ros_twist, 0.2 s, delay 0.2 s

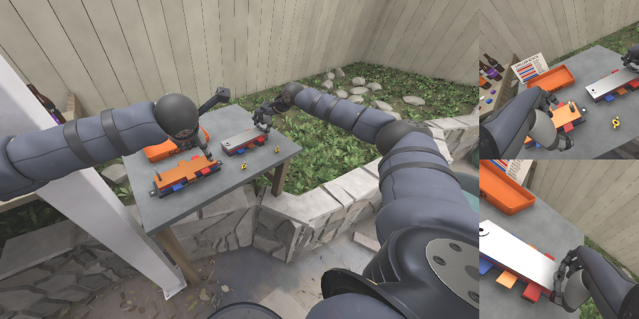R 661 -394 40, 3 5 -100, 99 16 4, 9, tips 17 29 106, 18 62 108, 7 44 68, -10 41 61, -21 40 55. L 531 -110 132, 5 -29 -96, -99 -16 0, 48, tips 15 -4 124, 15 -90 126, 6 -43 74, -10 -40 66, -22 -39 59. Base. Camera 124 -35 467, 66 -32 -69, -43 -90 0

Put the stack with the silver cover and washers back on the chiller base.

right_twist: {linear: {x: 0.000, y: 0.000, z: 0.000}, angular: {x: 0.00, y: 0.00, z: 0.00}}
right_gripper: {position: 0.019}
right_thumb: {thumb_x: -0.001, thumb_y: -0.020, thumb_z: 0.000}
right_index: {index_x: -0.005, index_y: 0.032, index_z: 0.000}
right_middle: {middle_x: 0.000, middle_y: 0.000, middle_z: 0.008}
right_ring: {ring_x: 0.001, ring_y: 0.000, ring_z: 0.007}
right_little: {little_x: 0.000, little_y: 0.000, little_z: 0.000}
left_twist: {linear: {x: 0.143, y: -0.162, z: 0.006}, angular: {x: 0.06, y: -0.01, z: 0.03}}
left_gripper: {position: 0.049}
left_thumb: {thumb_x: 0.000, thumb_y: 0.005, thumb_z: 0.000}
left_index: {index_x: 0.000, index_y: 0.000, index_z: 0.000}
left_middle: {middle_x: 0.000, middle_y: 0.000, middle_z: 0.000}
left_ring: {ring_x: 0.000, ring_y: 0.000, ring_z: 0.000}
left_little: {little_x: 0.000, little_y: 0.000, little_z: 0.000}
cmd_vel: {linear: {x: 0.000, y: 0.000}, angular: {z: 0.00}}
